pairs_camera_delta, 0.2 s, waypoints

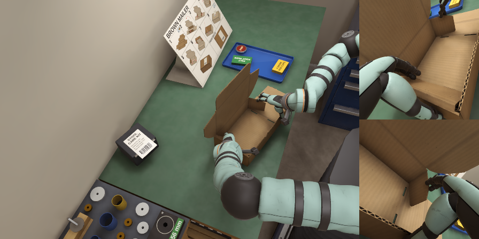R 356 -30 1126, 12 49 86, -60 -66 46, 81, tips 12 -24 95, 18 107 93, 2 105 96. L 206 106 1065, 41 46 79, 23 79 -57, 72, tips 14 3 105, 17 -81 106, 4 -82 105. Base. Camera 996, -13 -58 -81

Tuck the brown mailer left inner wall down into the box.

R: position x=+1 y=+2 z=+6 rotation rx=-1.1 ry=+0.9 rz=-0.3 thumb thumb_x=+0 thumb_y=+1 thumb_z=+1 index index_x=+0 index_y=-8 index_z=+5 middle middle_x=+1 middle_y=-2 middle_z=+1 | L: position x=-2 y=+1 z=+3 rotation rx=-1.3 ry=-0.5 rz=-0.6 grip=-4 thumb thumb_x=+0 thumb_y=-3 thumb_z=+1 index index_x=+0 index_y=+0 index_z=+0 middle middle_x=+0 middle_y=+0 middle_z=+0 | base forward=+0 left=+0 turn_left=+0.0
